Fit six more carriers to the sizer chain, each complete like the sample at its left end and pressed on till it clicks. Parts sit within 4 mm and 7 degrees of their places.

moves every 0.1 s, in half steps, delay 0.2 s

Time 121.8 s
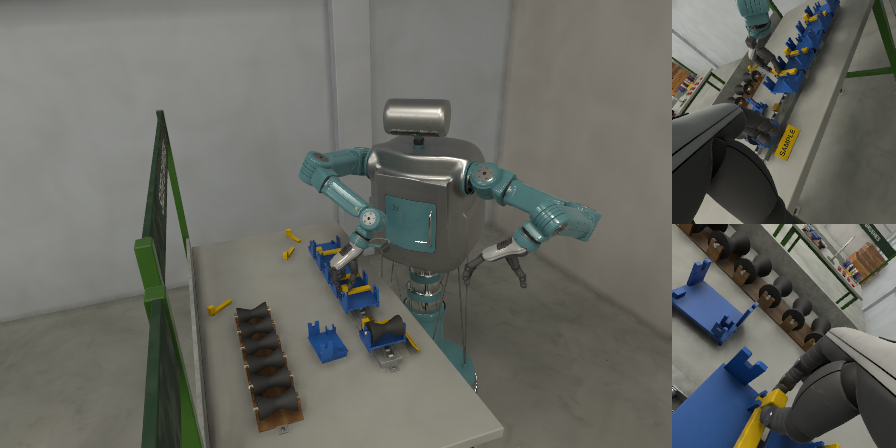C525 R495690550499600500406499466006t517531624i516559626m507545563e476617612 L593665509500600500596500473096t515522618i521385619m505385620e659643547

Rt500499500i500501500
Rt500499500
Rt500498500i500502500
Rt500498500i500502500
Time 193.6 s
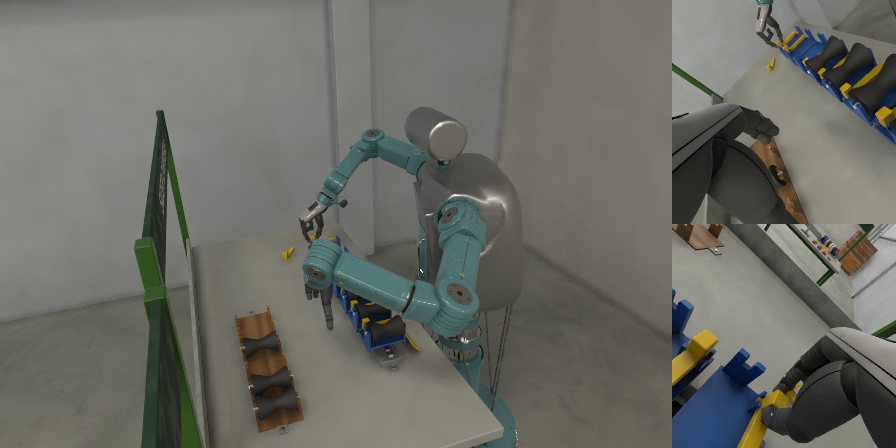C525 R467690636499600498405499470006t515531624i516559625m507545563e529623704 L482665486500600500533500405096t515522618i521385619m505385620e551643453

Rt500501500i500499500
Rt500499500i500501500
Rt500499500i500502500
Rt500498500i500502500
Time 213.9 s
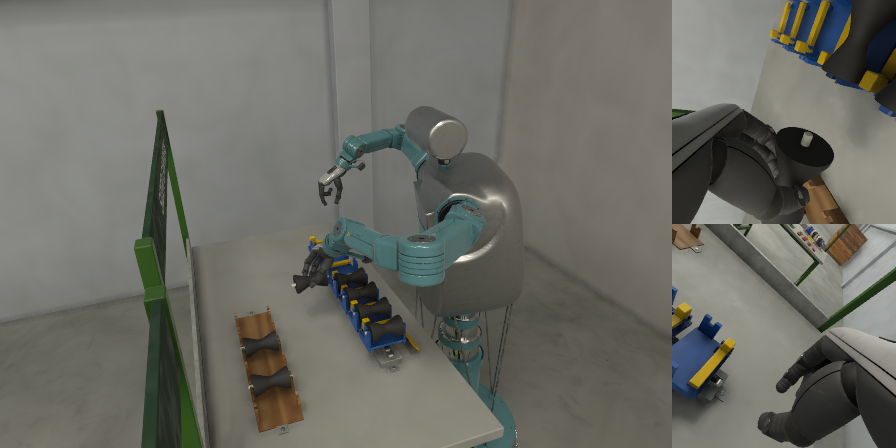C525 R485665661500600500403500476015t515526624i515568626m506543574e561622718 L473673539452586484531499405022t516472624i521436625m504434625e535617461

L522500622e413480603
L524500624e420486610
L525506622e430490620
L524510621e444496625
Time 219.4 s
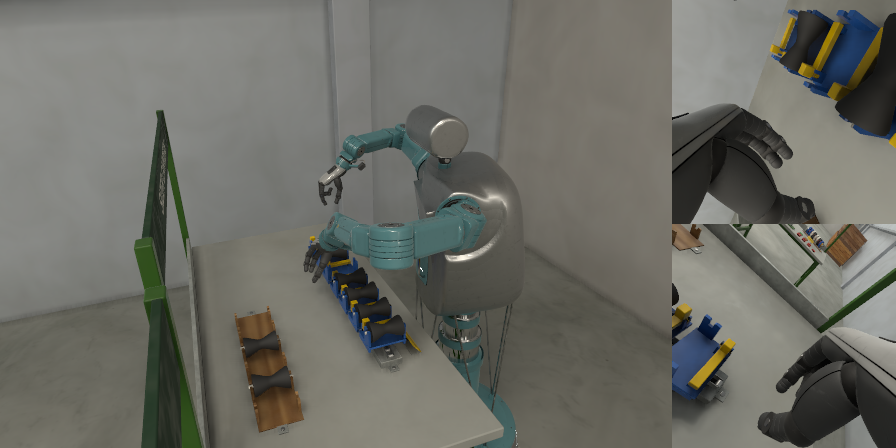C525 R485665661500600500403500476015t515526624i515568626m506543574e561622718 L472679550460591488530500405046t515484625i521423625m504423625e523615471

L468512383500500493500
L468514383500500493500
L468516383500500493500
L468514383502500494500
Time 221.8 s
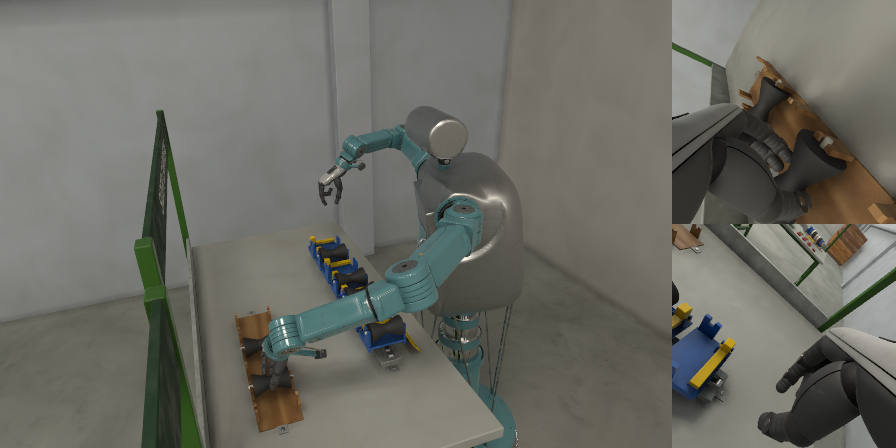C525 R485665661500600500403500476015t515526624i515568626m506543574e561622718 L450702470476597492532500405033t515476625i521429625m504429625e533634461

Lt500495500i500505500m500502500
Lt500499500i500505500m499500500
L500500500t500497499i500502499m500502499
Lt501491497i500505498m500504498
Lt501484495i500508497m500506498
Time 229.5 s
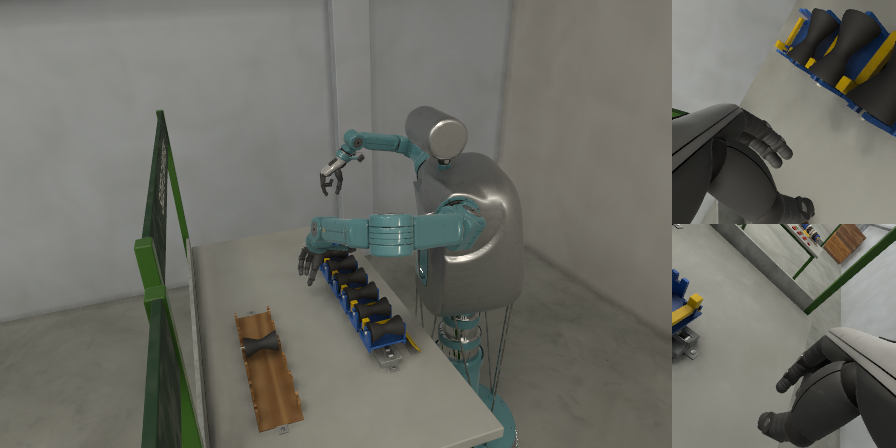C525 R485665686500600500403500476015t515526624i515568626m506543574e573633720 L467679547474596492531500405046t515483624i521423625m504422626e524611471

L429522397498500499500
L430522400e493534500
L432522404500500500500e484528508
L439520414
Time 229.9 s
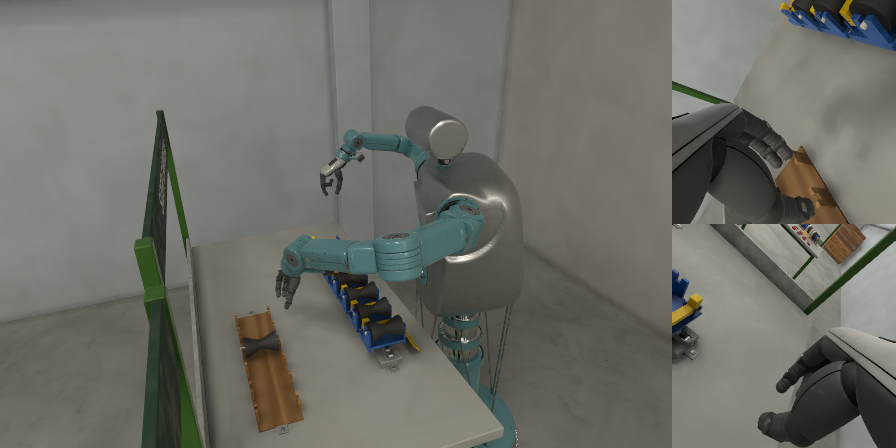C525 R485665686500600500403500476015t515526624i515568626m506543574e573633720 L450685523476597492532500405046t515483624i521423625m504422626e526623467

L450516429
L471508459
L489502485
hold
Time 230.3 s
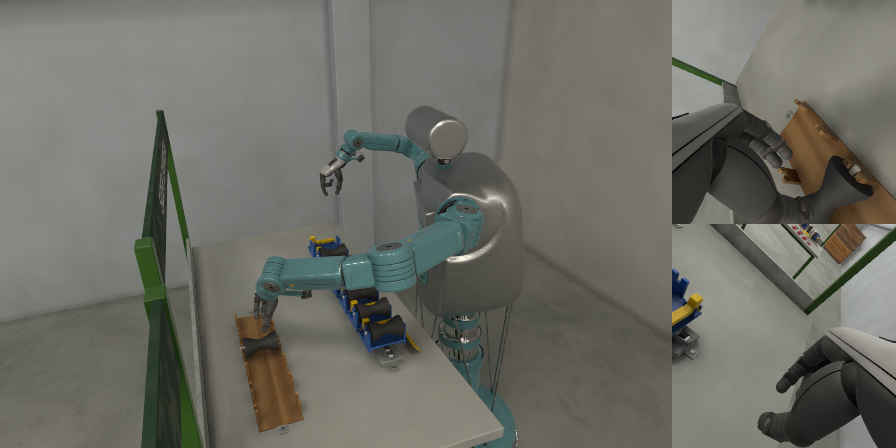C525 R485665686500600500403500476015t515526624i515568626m506543574e573633720 L440688508476597492531500405046t515483624i521423625m504422626e523627469

hold
hold
L500530500
L500556500t500496500i500503500m500504500
L500562500t500493500i500505500m500506500
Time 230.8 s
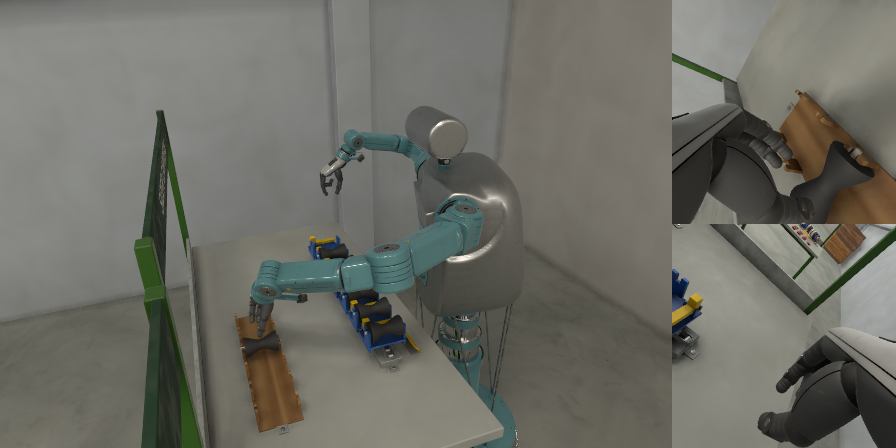C525 R485665686500600500403500476015t515526624i515568626m506543574e573633720 L438689506475597492531500405046t515483624i521423625m504422626e522629469

L497550500i500505500
L499538502t500495500i500505500m500506500
L500528500t500496500i500505500m500506500
L500516500t500496500i500505500m500506500
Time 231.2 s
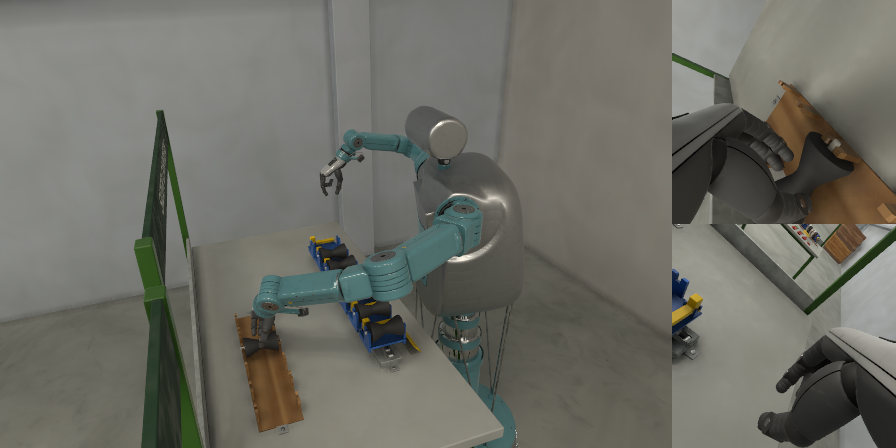C525 R485665686500600500403500476015t515526624i515568626m506543574e573633720 L438700506475597492531500405036t515478625i521427625m504427626e521633470

Lt500496500i500505500m500506500
Lt500495500i500505500m500501499
L501500498t500501500i500505500m500500499
Li500505500
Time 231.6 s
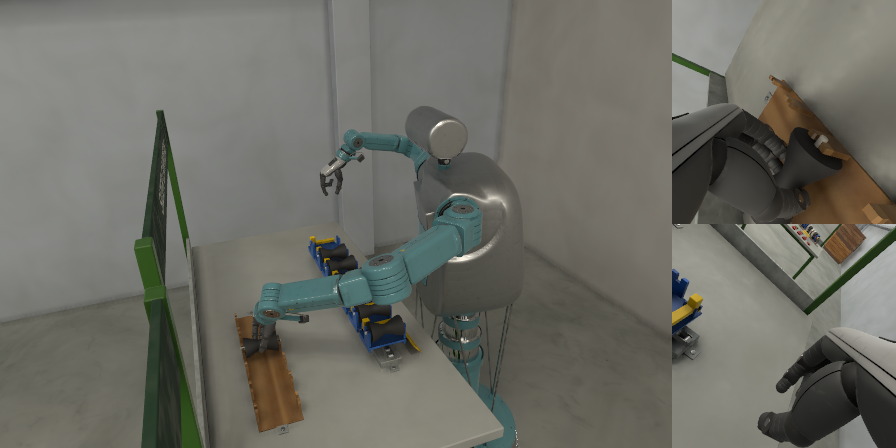C525 R485665686500600500403500476015t515526624i515568626m506543574e573633720 L438704506475597492531500405027t515474625i521433625m504432626e521636471

Lt501495499i500502499m500504499
Lt501488497i500506498m500506499
Lt502482495i500509496m500507498
Li500511497m500507498
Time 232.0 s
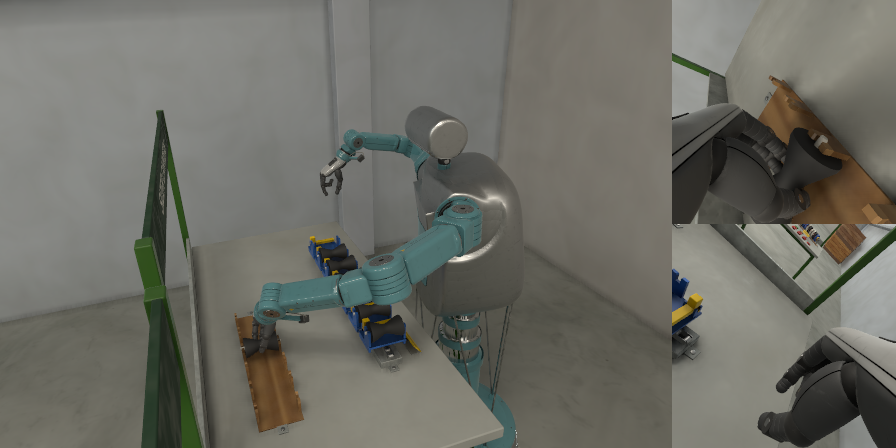C525 R485665686500600500403500476015t515526624i515568626m506543574e573633720 L438704506475597492531500405026t515475625i521436626m504432625e521636471

L500480500e501482498
L500448500m500508498
L506426519
L518426553t500484496
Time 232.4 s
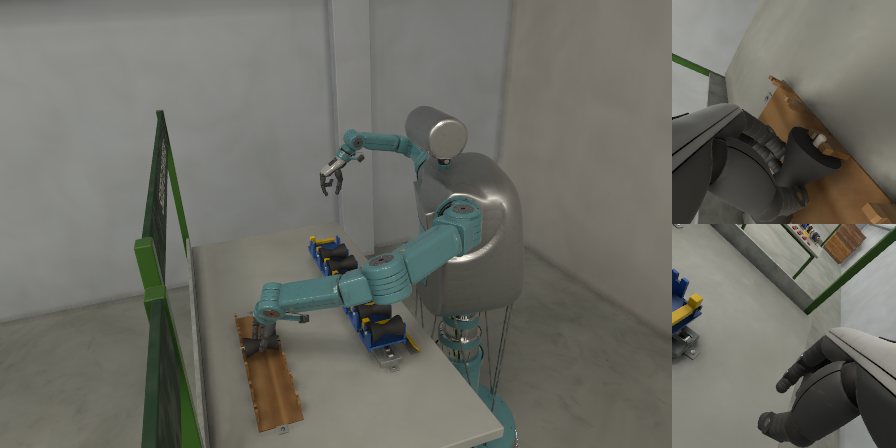C525 R485665686500600500403500476015t515526624i515568626m506543574e573633720 L438703506475597492531500405023t515472624i521436625m504433626e521634470

R500500500 L528440584e504450501
L534456603
L537468613
L538472614501500498500
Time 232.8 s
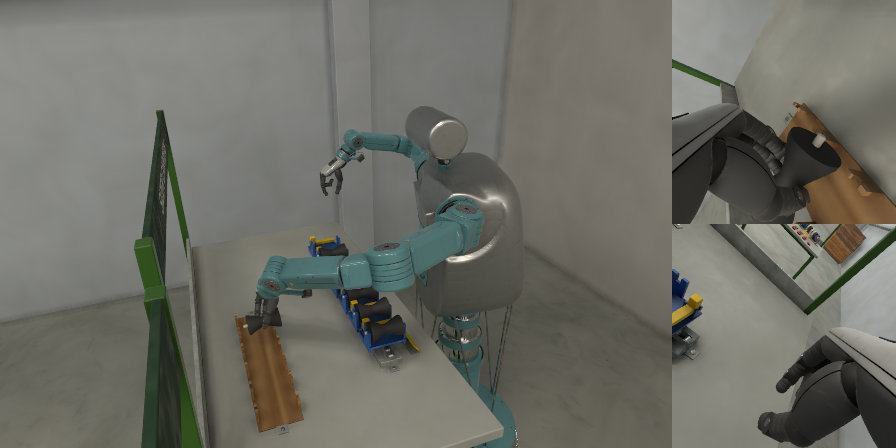C525 R485665686500600500403500476015t515526624i515568626m506543574e573633720 L441688515475596492532500405023t516473624i521437625m504434626e522625469

L538472614e476452537
L538472614e475442548
L538472614
L538472614
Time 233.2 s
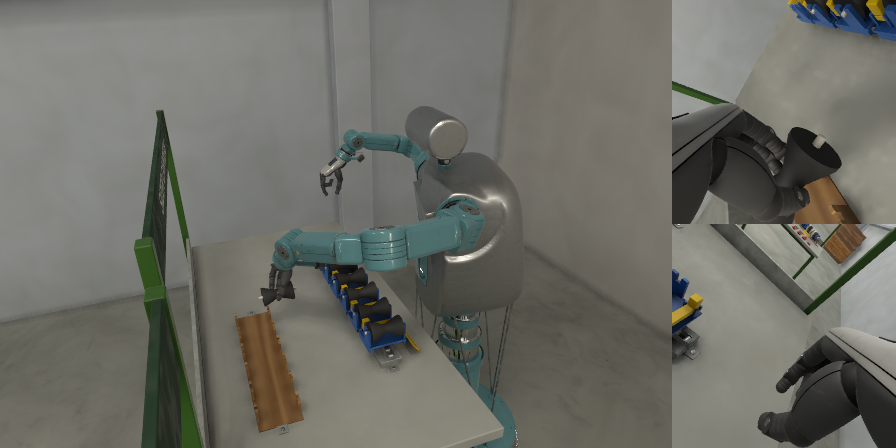C525 R485665686500600500403500476015t515526624i515568626m506543574e573633720 L449682538475597491532500405023t515473625i521437625m504434626e519616475

L538472614
L538472614e477448580
L538476614e480448589
L538480614e482456596
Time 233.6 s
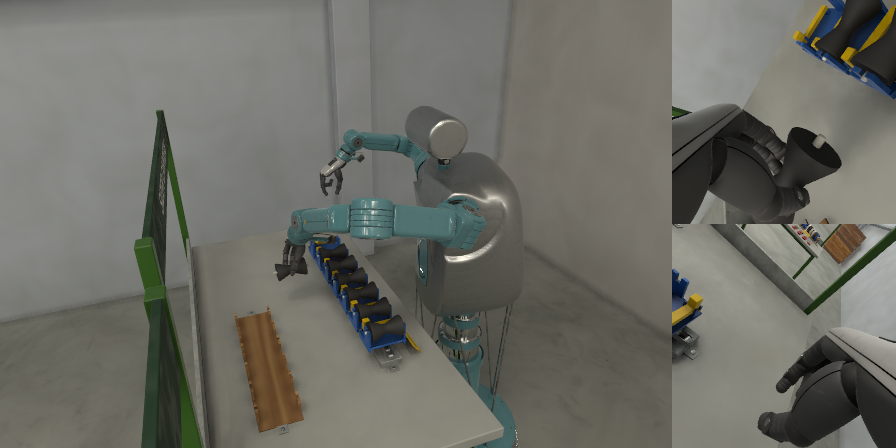C525 R485665686500600500403500476015t515526624i515568626m506543574e573633720 L457676562475597491532500405023t515473625i521437625m504434626e513605488

L540488615e486466598
L539494617e484486594
L539498617e473520584
L539500617e476528581
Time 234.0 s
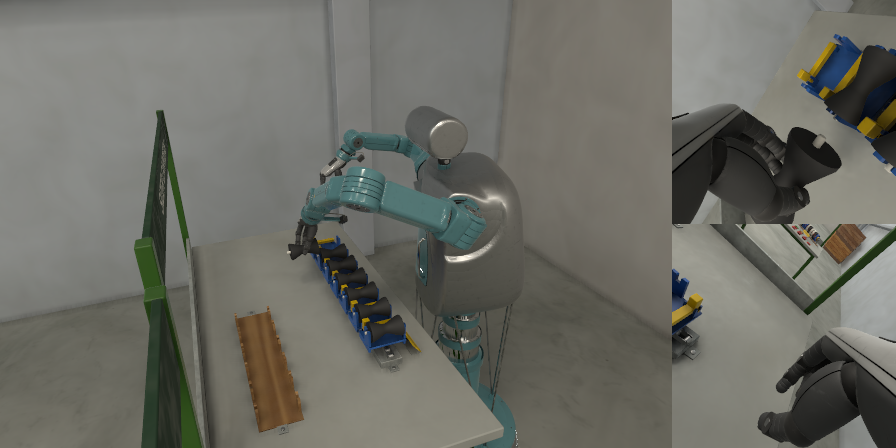C525 R485665686500600500403500476015t515526624i515568626m506543574e573633720 L466672589476597491532499405023t515473625i521437625m504434626e509595512

L538502614
L537504613
L533516601e492534583
L527534579e484560560
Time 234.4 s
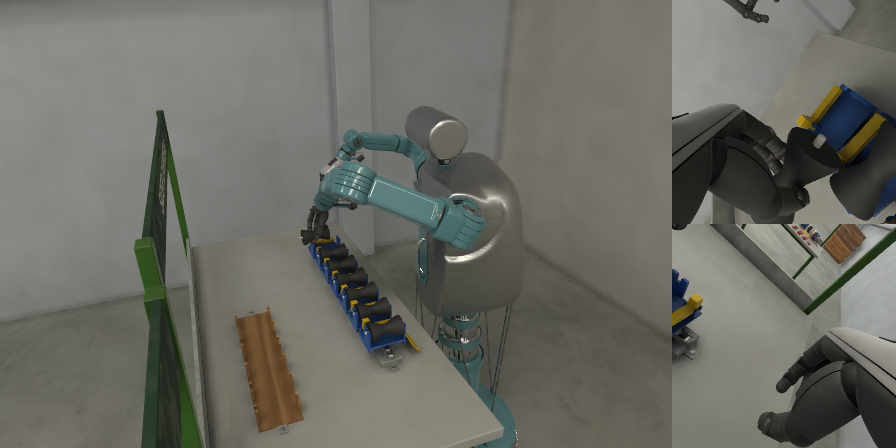C525 R485665686500600500403500476015t515526624i515568626m506543574e573633720 L473672610476597491532499405023t515473625i521437625m504434626e506599526

L516536549e485558538
L506520522
Lt500483495i499508497m501507497
hold
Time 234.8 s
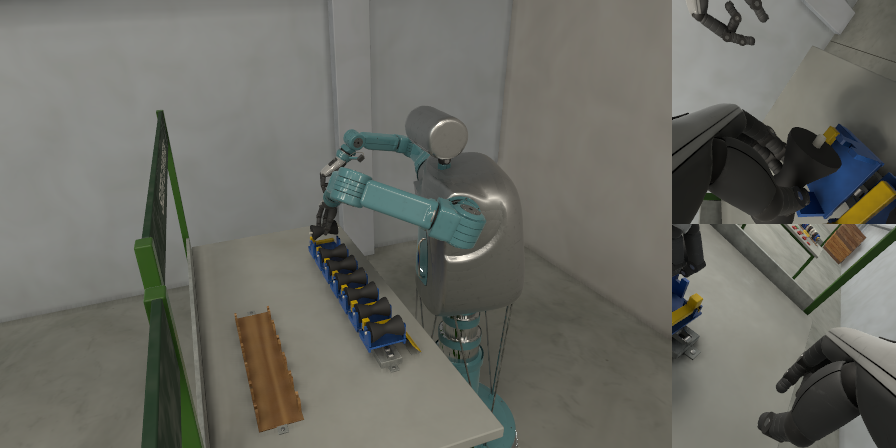C525 R485665686500600500403500476015t515526624i515568626m506543574e573633720 L479678627476597491532499405023t515473625i521437625m504434626e503608540

hold
hold
hold
L502504501498502503500
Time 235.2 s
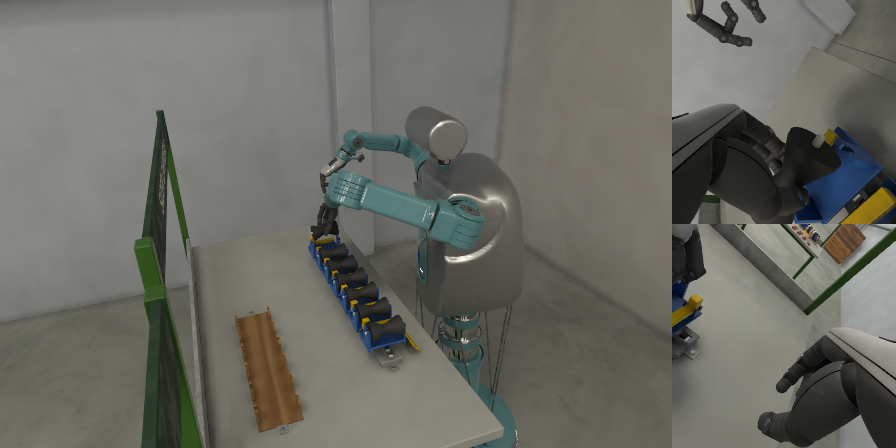C525 R485665686500600500403500476015t515526624i515568626m506543574e573633720 L479678628476597492532500405023t515473624i521436625m504434625e503609540

Re500498500 L502510501497504508500e496512502
L502514501e494520498
L500516500e492524497
L500524500e490534493
L500532500499500502500e489544495
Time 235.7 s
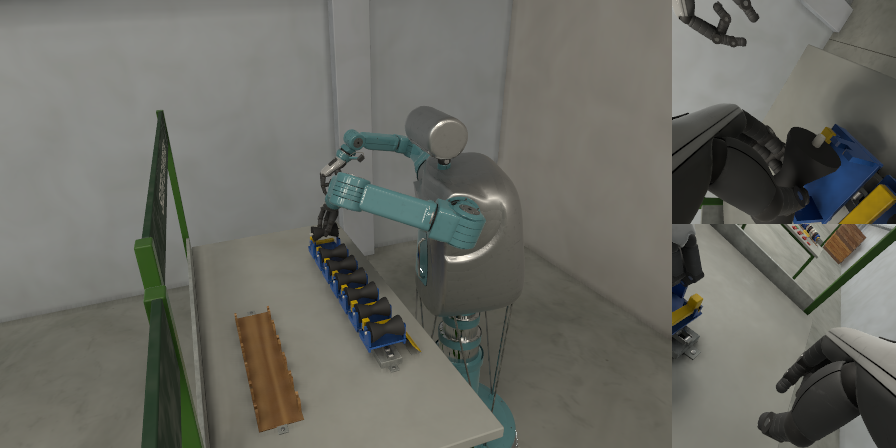C525 R485665686500600500403500476015t515526624i515568626m506543574e573633720 L479680628472596491530500405023t515473624i521436625m504434625e503611540

L500530500e491542496
L500526500e494534495
L500520500e495530496
L500516500e496526495
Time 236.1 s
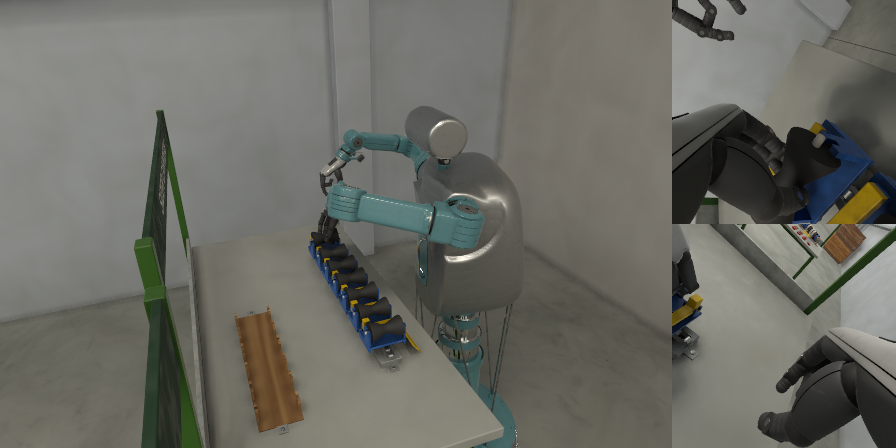C525 R485665686500600500403500476015t515526624i515568626m506543574e573633720 L479686628472595491530499405023t515473624i521436625m504434625e501619540

L502514501e497524498
L500510500e497524498
Le498512499
Lt499484495
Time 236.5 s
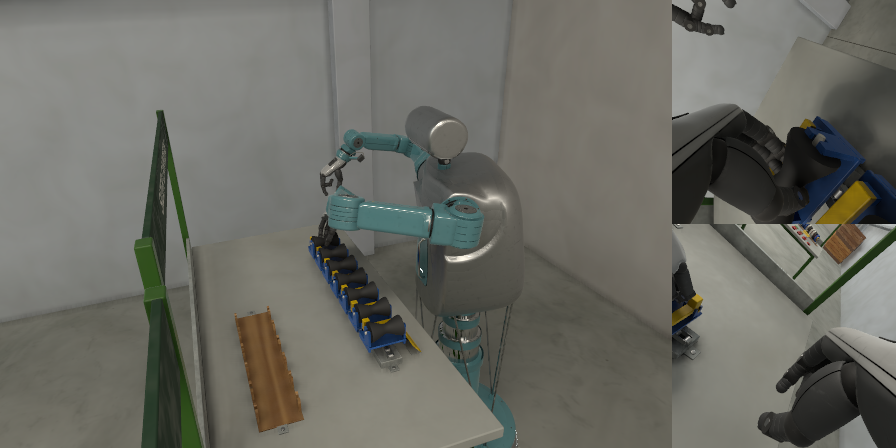C525 R485665686500600500403500476015t515526624i515568626m506543574e573633720 L479690628472595491530500405023t515473624i521436625m504434625e500625539

hold
hold
L500500500t500492498i500504499m500504499
Lt501500500i500501500m500501500
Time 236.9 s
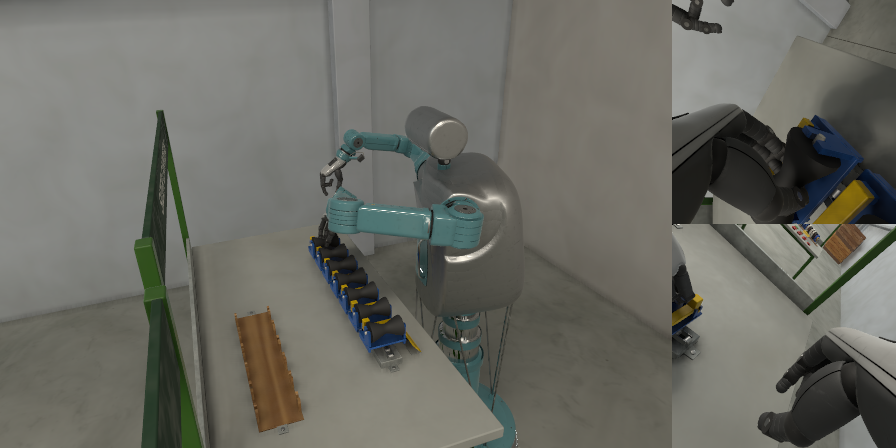C525 R485665686500600500403500476015t515526624i515568626m506543574e573633720 L479690628472595490530499405023t515473624i520436625m504433625e500627539

Lt500501500i500499500m500499500
Lt500501500i500498500m500498500
Lt500502500i500498500m500498500
Lt500502500i500497500m500497500
Lt500505500i500494500m500495500
Lt500503500m500497500
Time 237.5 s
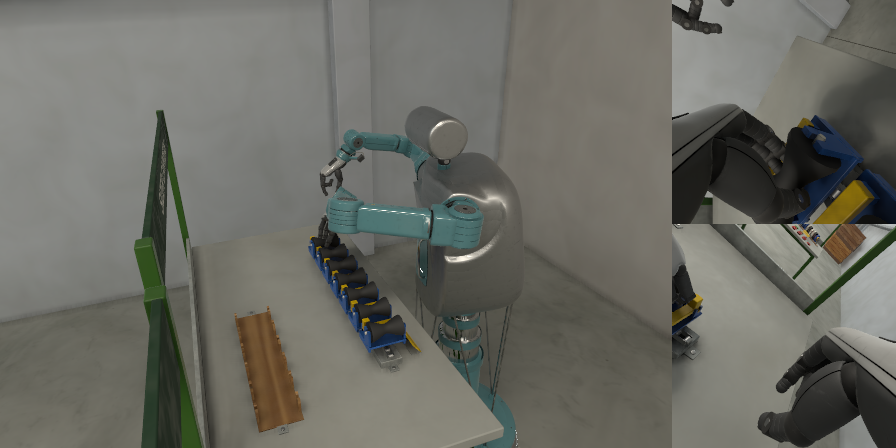C525 R485665686500600500403500476015t515526624i515568626m506543574e573633720 L479690628472595491530499405027t515475624i521434625m504431626e500627539

hold
hold
hold
hold
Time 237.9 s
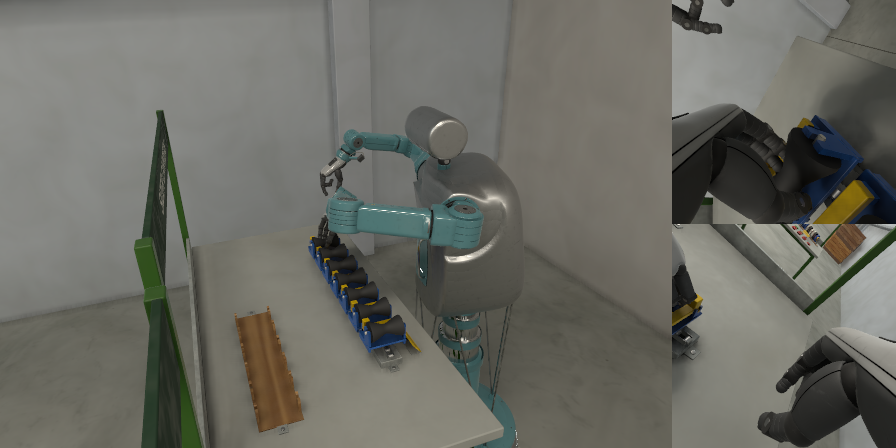C525 R485665686500600500403500476015t515526624i515568626m506543574e573633720 L479690628472595491530499405036t515478624i521428625m504428626e500627539

L500472500e499504494
L502442501t500502500i500498500m500498500e498508489
L506418502t500508500i500492500m500493500e499496492
L516410505t500513500i500487500m500487500e502474501
L527408510500500500500t500517500i500483500m500483499e506452505
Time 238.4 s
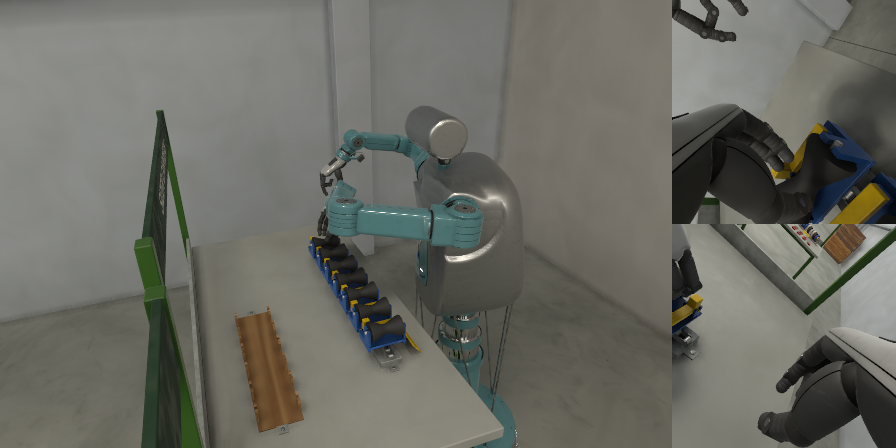C525 R485665686500600500403500476015t515526624i515568626m506543574e573633720 L479682628472595491530500405037t515479624i521427625m504427626e499627538

L538414513t500518500i500482500m500482499
L538424513t500516500i500485500m500485500
L532438511e512454514
L517464507e510464507
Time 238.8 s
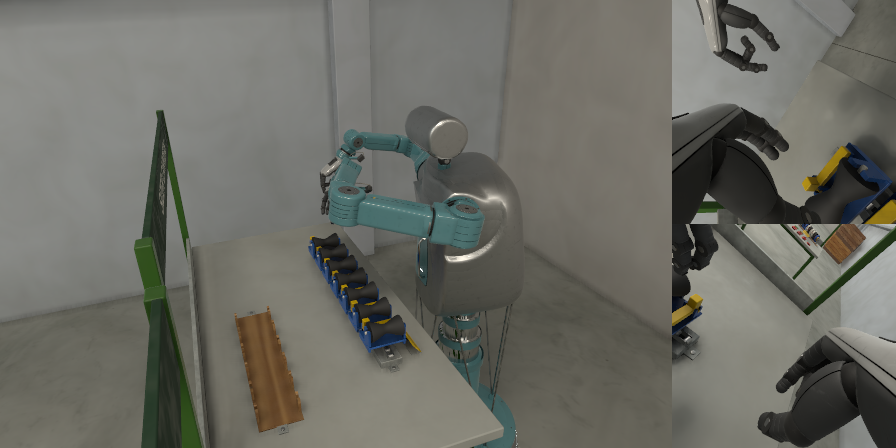C525 R485665686500600500403500476015t515526624i515568626m506543574e573633720 L486664630472595491530500405076t515498625i521407626m504407625e500619538

L508488503
hold
hold
hold
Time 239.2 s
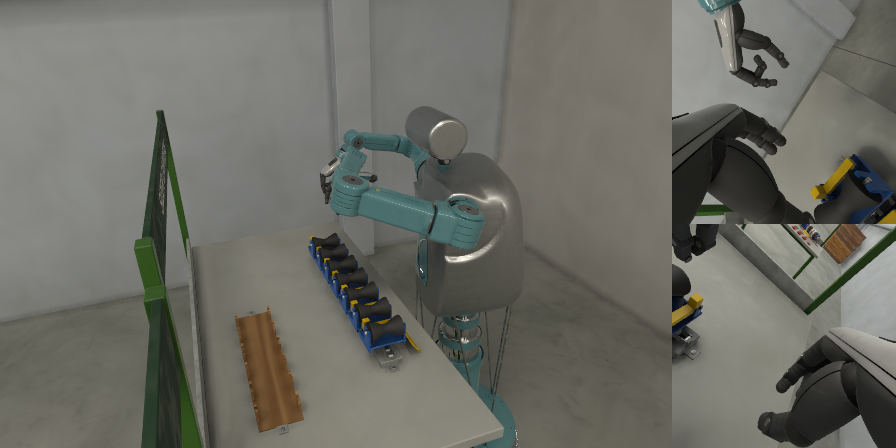C525 R485665686500600500403500476015t515526624i515568626m506543574e573633720 L489657631472595491530500405090t515506624i521401625m504401626e502613540

hold
hold
hold
hold
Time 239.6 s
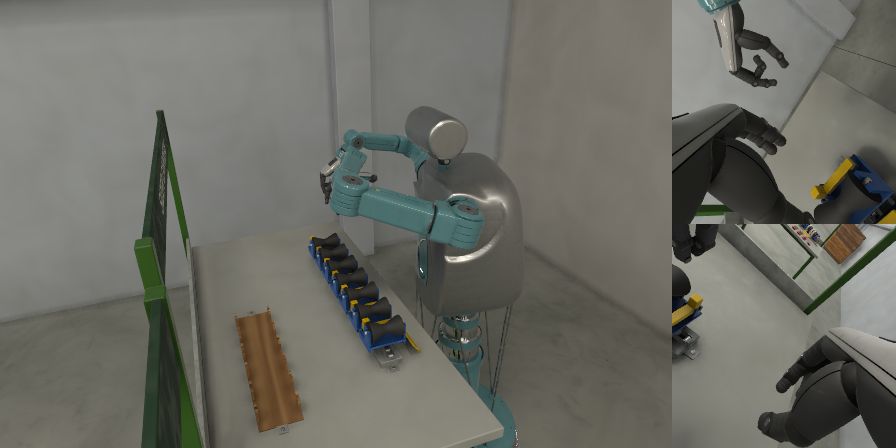C525 R485665686500600500403500476015t515526624i515568626m506543574e573633720 L489658631472595491530500405090t515506624i521401625m504401626e502613540

hold
hold
hold
hold
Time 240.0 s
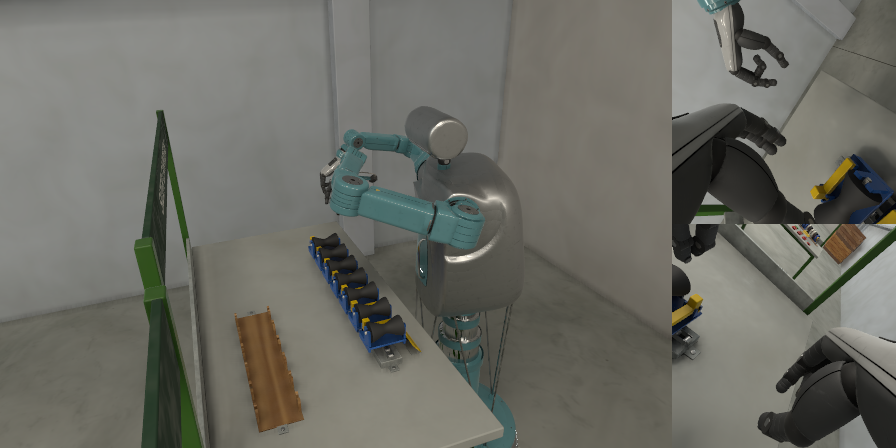C525 R485665686500600500403500476015t515526624i515568626m506543574e573633720 L489658631472595491530500405090t515506624i521401625m504401626e502613540

done
